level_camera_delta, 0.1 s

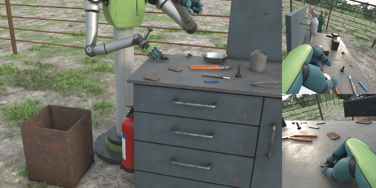R 139 502 1897, 79 60 -13, 0 -20 -98, 0, tips 15 35 125, 17 51 125, 6 43 70, -10 40 62, -21 39 56. L 321 228 1866, 6 58 -81, -98 20 7, 18, tips 15 -23 124, 15 -70 125, 7 -43 74, -10 -40 66, -21 -39 59. Camera 1409, 0 37 93, 100 0 0

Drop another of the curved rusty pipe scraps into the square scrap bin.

R497473501500500500500t501512496i501497498m500500497r500500497l501500498 Lt500500500i499501500m500500500l500500500
